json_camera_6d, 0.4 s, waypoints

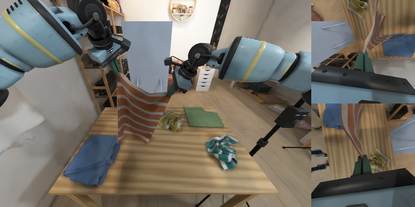R 63 -44 493, -43 58 69, -2 -77 64, 3. L -165 -138 448, 4 47 88, -52 76 -39, 3. Base. Head -3 34. Camera 920, 0 -82 -57
{"right": {"position": [0.063, -0.044, 0.493], "rotation": [-0.901, -0.265, -0.345, -0.018, -0.771, 0.637], "gripper": 0.003}, "left": {"position": [-0.165, -0.138, 0.448], "rotation": [0.855, 0.441, -0.274, -0.518, 0.763, -0.386], "gripper": 0.003}, "base": [0.000, 0.000, 0.000], "head": [-0.051, 0.602]}

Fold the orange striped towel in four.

{"right": {"position": [0.058, -0.088, 0.483], "rotation": [-0.971, -0.131, -0.200, -0.008, -0.817, 0.577], "gripper": 0.000}, "left": {"position": [-0.187, -0.139, 0.456], "rotation": [0.957, 0.250, -0.145, -0.289, 0.835, -0.469], "gripper": 0.000}, "base": [0.000, 0.000, 0.000], "head": [-0.051, 0.602]}
